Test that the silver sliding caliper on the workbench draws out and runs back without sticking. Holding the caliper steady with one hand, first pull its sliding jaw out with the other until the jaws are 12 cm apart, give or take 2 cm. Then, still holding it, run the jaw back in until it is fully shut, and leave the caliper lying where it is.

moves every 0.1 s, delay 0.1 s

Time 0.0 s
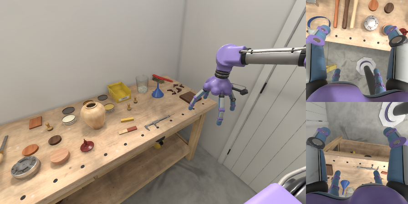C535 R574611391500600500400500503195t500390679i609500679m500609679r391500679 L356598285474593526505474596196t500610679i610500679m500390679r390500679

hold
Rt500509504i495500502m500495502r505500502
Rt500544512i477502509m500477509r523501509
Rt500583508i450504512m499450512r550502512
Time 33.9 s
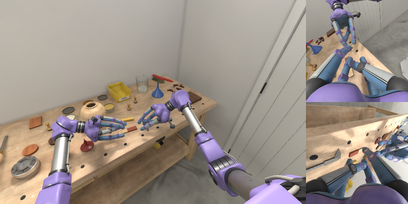C535 R485649398425565486434428522000t500528660i532505690m499536690r464500690 L451640379591535524535468412000t500472660i532495689m499464690r468496689

R522469486
R519475488r501500500
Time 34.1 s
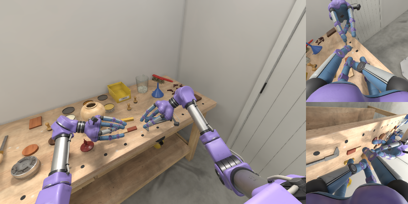C535 R490641395425565487434429522000t500528660i532505690m499536690r467503690 L451640379591535524535468412000t500472660i532495689m499464690r468496689

R514481490r501500500 Lt500499499
R509487493
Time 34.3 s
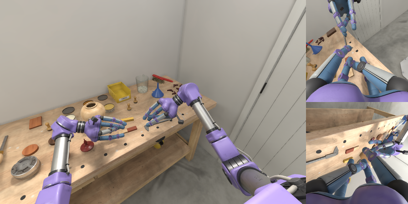C535 R494636392426565487433429522000t500528660i532505690m499536690r467504690 L451640379591535524535468412000t500472660i532495689m499464690r468496689

R505493497
R503498499
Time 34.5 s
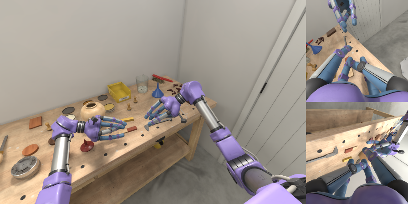C535 R496632390425565486434428522000t500528660i532505690m499536690r468503690 L451640379591535524535468412000t500472660i532495689m499464690r468496689

hold
hold
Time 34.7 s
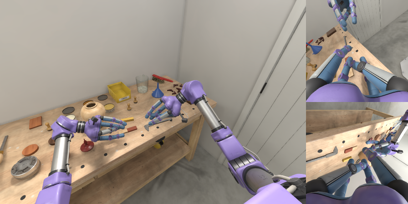C535 R497632390425565486434428522000t500528660i532505690m499536690r468503690 L451640379591535524535468412000t500472660i532495689m499464690r468496689

R499500500
hold
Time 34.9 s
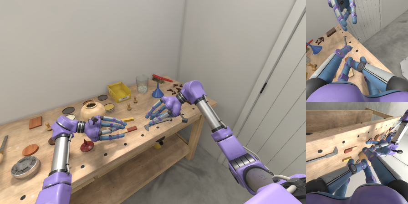C535 R497632390425565486434428522000t500528660i532505690m499536690r468503690 L451640379591535524535468412000t500472660i532495689m499464690r468496689

hold
hold
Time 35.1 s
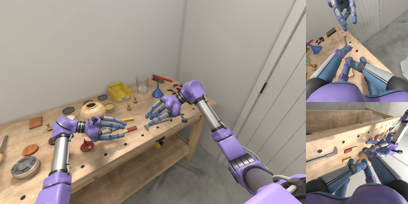C535 R497632390425565485434428522000t500528660i532505690m499536690r468503690 L451640379591535524535468412000t500472660i532495689m499464690r468496689

hold
hold
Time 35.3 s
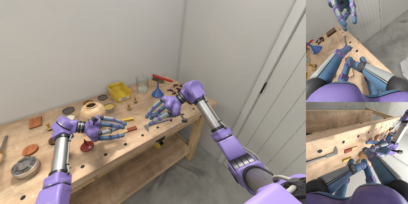C535 R497632390425565485434428522000t500528660i532505690m499536690r468503690 L451640379591535524535468412000t500472660i532495689m499464690r468496689

hold
hold
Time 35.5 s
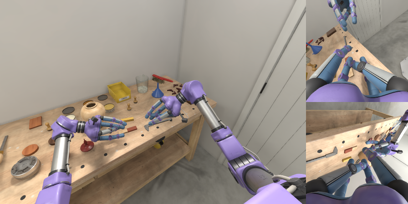C535 R497632390425565485434428522000t500528660i532505690m499536690r468503690 L451640379591535524535468412000t500472660i532495689m499464690r468496689

hold
hold
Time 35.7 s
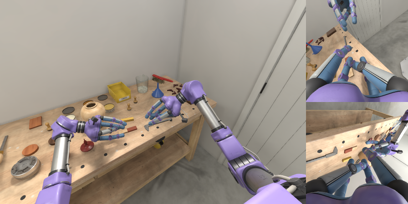C535 R497632390425565485434428522000t500528660i532505690m499536690r468503690 L451640379591535524535468412000t500472660i532495689m499464690r468496689

done
